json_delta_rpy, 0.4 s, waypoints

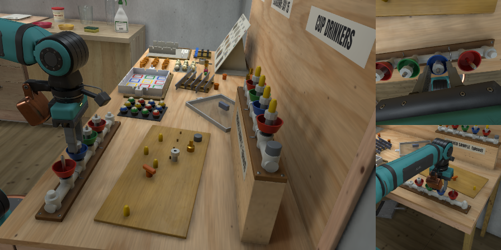R 436 -38 96, -1 0 -100, 8 -100 0, 35. Camera 729 -625 496, -3 88 -48, 100 6 6

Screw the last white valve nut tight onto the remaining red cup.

{"arm": {"position": {"x": 15.2, "y": 2.2, "z": 15.4}, "rotation": {"roll": 0.0, "pitch": 0.1, "yaw": 3.0}}}
